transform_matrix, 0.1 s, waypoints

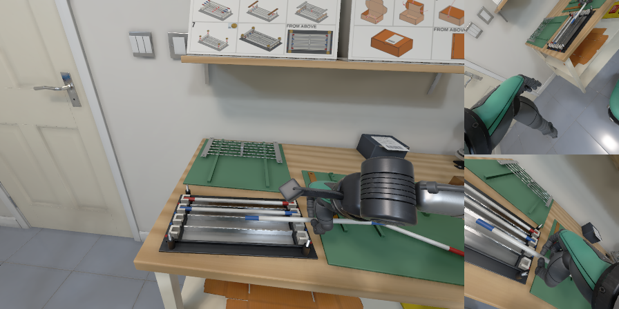R 489 -222 872, 7 -4 -100, 98 -20 8, 0, tips 17 36 106, 19 55 108, 6 45 63, -10 43 56, -22 42 51. L 304 386 1011, 0 1 -100, -86 50 1, 96, tips 15 12 123, 21 -106 124, 4 -106 125, -13 -107 122, -28 -104 102. Base. Head -6 14. Camera 216 -10 1200, 87 -10 -49, -10 -99 3
right matrix: 0.199 0.978 0.070 0.489 0.980 -0.196 -0.043 -0.222 -0.029 0.077 -0.997 0.872; gripper: 0.000; thumb: 0.017 0.036 0.106; index: 0.019 0.055 0.108; middle: 0.006 0.045 0.063; ring: -0.010 0.043 0.056; little: -0.022 0.042 0.051
left matrix: -0.505 -0.863 -0.003 0.304 -0.863 0.505 0.007 0.386 -0.005 0.006 -1.000 1.011; gripper: 0.096; thumb: 0.015 0.012 0.123; index: 0.021 -0.106 0.124; middle: 0.004 -0.106 0.125; ring: -0.013 -0.107 0.122; little: -0.028 -0.104 0.102
base: 0.000 0.000 0.000
head: -0.105 0.243

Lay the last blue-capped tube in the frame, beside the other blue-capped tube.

right matrix: 0.168 0.982 0.088 0.519 0.985 -0.164 -0.056 -0.124 -0.041 0.096 -0.995 0.872; thumb: 0.018 0.042 0.104; index: 0.020 0.050 0.105; little: -0.021 0.041 0.051
left matrix: -0.505 -0.863 0.002 0.305 -0.863 0.505 0.009 0.387 -0.009 0.003 -1.000 1.010
base: 0.001 0.000 0.000
head: -0.101 0.239
